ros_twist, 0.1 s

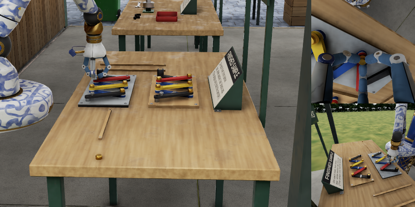R 348 293 895, 0 0 -100, 4 100 0, 13, tips 0 -15 132, 11 7 132, -13 7 132. Base. Camera 666 -1667 1491, -4 94 -34, 100 4 0

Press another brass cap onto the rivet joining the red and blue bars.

twist: {linear: {x: 0.000, y: -0.009, z: -0.021}, angular: {x: 0.00, y: 0.00, z: 0.00}}
gripper: {position: 0.000}
thumb: {thumb_x: 0.000, thumb_y: 0.000, thumb_z: 0.000}
index: {index_x: 0.000, index_y: 0.000, index_z: 0.000}
middle: {middle_x: 0.000, middle_y: 0.000, middle_z: 0.000}
cmd_vel: {linear: {x: 0.000, y: 0.000}, angular: {z: 0.00}}
